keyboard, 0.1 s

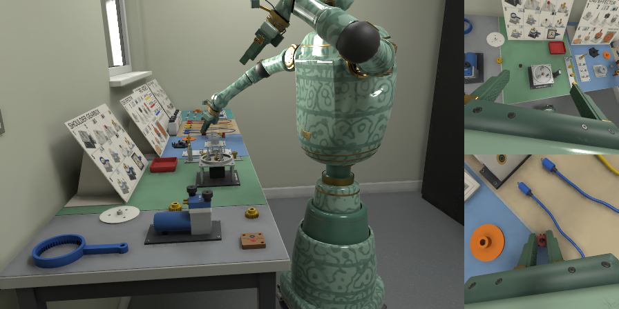R -173 419 1958, -48 84 27, 50 0 87, 17. L 51 18 1128, -62 75 23, 26 -7 96, 110. Base. Camera 1268, -1 28 96, 100 3 0

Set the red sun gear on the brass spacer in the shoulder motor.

R> d1 r10 s6 q1 x17
